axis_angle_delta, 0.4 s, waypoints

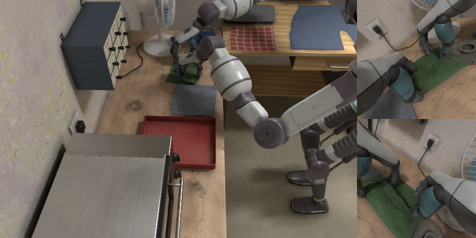R 793 -262 855, 7 15 -99, 97 23 10, 36, tips 21 29 153, 30 86 155, 6 86 154. L 754 -133 845, -2 -7 -100, -97 25 0, 56, tips 22 -19 153, 30 -96 154, 6 -95 155. Base. Camera 677 1075 1855, 8 -67 -74, -100 -7 -4

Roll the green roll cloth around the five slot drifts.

right position: 0.0 0.0 0.0; gripper: 3.7; thumb: 0.0 0.0 0.0; index: 0.0 0.0 0.0; middle: 0.0 0.0 0.0
left position: -0.2 0.1 0.0; rotation: 0.74 -0.35 0.58 0.9; gripper: 3.0; thumb: 0.0 -0.8 -0.1; index: 0.0 0.7 -0.1; middle: 0.0 0.5 -0.1
base: 0.0 0.0 0.0
